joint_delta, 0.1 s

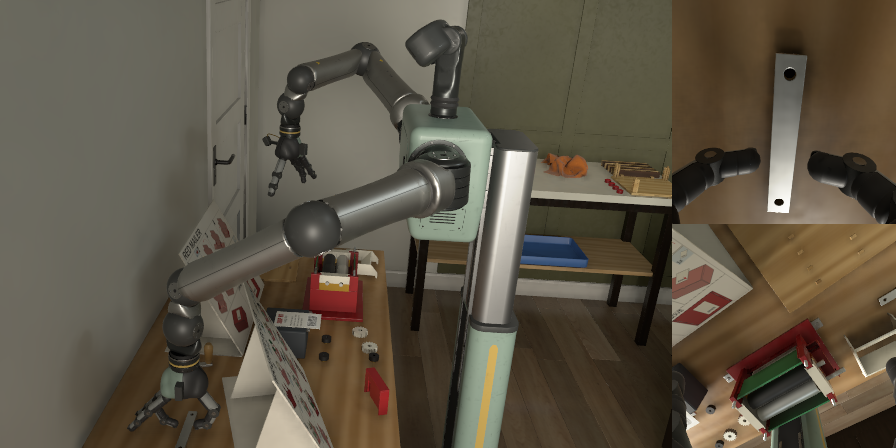R joints 137 55 -127 124 -79 22 -88, 437 -302 308, 0 0 -100, -49 -87 0, 126, tips 0 -82 142, 23 104 128, 0 80 144, -23 101 130. L joints 87 48 -123 70 -56 10 115, 563 443 17, 0 0 -100, -100 0 0, 30, tips 0 25 129, 23 -101 131, 0 -23 131, -23 -102 129. Torso joints 813. Base. Camera 272 1596 909, 1 -94 -35, -100 -3 6

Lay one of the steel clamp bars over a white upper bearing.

Rt500500500i500500500m500500501r500503497 L492497501492506501498499t500500500i500498499m500500500r500500500 B500500500
